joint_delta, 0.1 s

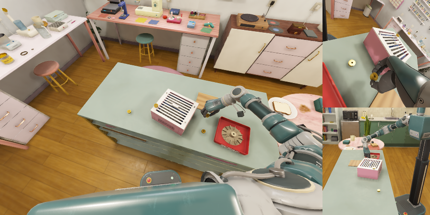R joints 25 60 -39 75 104 -70 -93, 451 -340 74, 1 0 -100, 8 100 0, 19, tips 16 28 124, 24 63 126, 6 62 125, -10 41 59, -22 41 53. Torso joints 832. Base. Head -5 58. Camera 121 -12 739, 53 -4 -85, -9 -100 0

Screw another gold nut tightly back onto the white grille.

R574479478485477365406485t501507498i499496499m500498499r500500500l500500500 B500500500 E501499
